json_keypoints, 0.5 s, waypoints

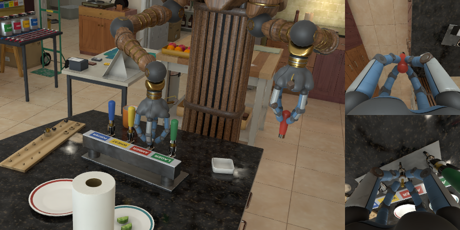R 796 28 135, 0 0 -100, 96 28 0, 32, tips 0 -25 179, 25 0 179, 0 26 179, -26 0 179. L 795 528 360, 0 0 -100, 74 -68 0, 22, tips 0 21 178, 21 1 179, 0 -20 178, -21 0 178. Base. Camera 2074 653 860, -85 -36 -40, -42 90 8
{"right": {"points": [795.6, 28.3, 254.6, 771.2, 20.7, 134.6, 820.7, 35.2, 134.7], "thumb": [0.0, -25.3, 178.6], "index": [24.9, 0.0, 178.9], "middle": [0.0, 25.9, 178.8], "ring": [-25.6, 0.1, 179.2]}, "left": {"points": [795.1, 528.2, 480.2, 810.7, 513.9, 360.2, 779.7, 542.3, 360.1], "thumb": [0.0, 21.4, 178.2], "index": [21.0, 1.2, 178.6], "middle": [0.2, -20.3, 178.3], "ring": [-21.0, 0.1, 178.4]}, "base": [0.0, 0.0, 0.000]}

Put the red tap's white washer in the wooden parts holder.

{"right": {"points": [795.5, 28.4, 254.7, 778.4, 23.0, 134.7, 813.3, 33.1, 134.7], "thumb": [0.0, -17.7, 178.6], "index": [15.9, 0.0, 179.1], "middle": [0.0, 16.9, 179.0], "ring": [-14.7, 0.1, 178.4]}, "left": {"points": [795.2, 528.2, 480.3, 805.4, 518.9, 360.3, 785.3, 537.3, 360.2], "thumb": [-2.0, 8.4, 171.2], "index": [6.0, -0.3, 170.6], "middle": [0.2, -0.2, 167.1], "ring": [-8.0, 0.0, 172.2]}, "base": [-0.1, -0.1, 0.000]}
